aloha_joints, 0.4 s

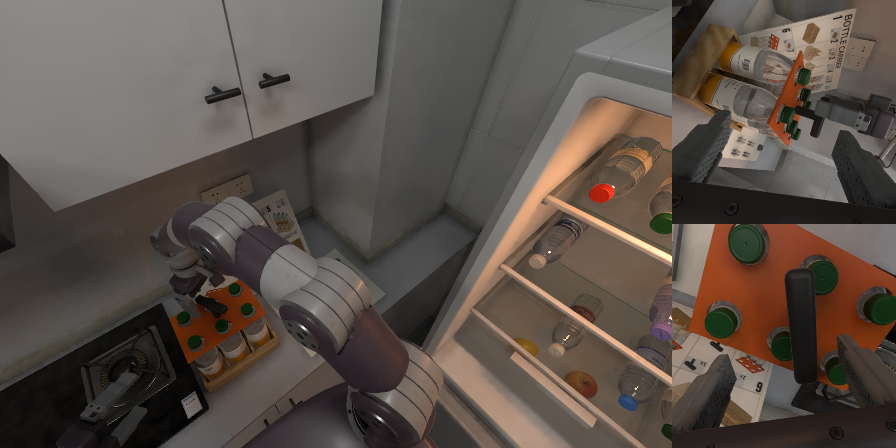R joints -20 47 20 63 0 50 -16, 534 -16 1072, 0 -1 -100, -60 80 0, 94. L joints 38 28 57 100 -85 -68 -95, 393 190 1067, 62 -69 -38, 26 -28 93, 94. Torso joints 883. Base. Head -36 46. Camera 8 -45 1760, 56 -41 -72, -59 -81 0
[0.671, 0.496, 0.988, 1.745, -1.475, -1.189, -1.660, 1.00, -0.351, 0.817, 0.352, 1.108, -0.007, 0.868, -0.287, 1.00, 0.883, 0.000, 0.000, 0.000, -0.629, 0.803]

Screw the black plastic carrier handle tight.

[0.671, 0.494, 0.989, 1.747, -1.475, -1.189, -1.663, 1.00, -0.261, 0.919, 0.286, 0.985, -0.011, 0.944, -0.563, 1.00, 0.883, 0.000, 0.000, 0.000, -0.627, 0.803]
